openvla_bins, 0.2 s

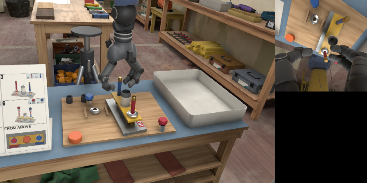R -63 -17 842, -8 86 50, 77 -26 59, 48, tips 0 -36 158, 15 35 160, -15 34 161. Camera 582, 9 -86 -50

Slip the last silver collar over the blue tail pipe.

108 130 142 131 103 114 80 128 128 128 128 128 128 128 128 128
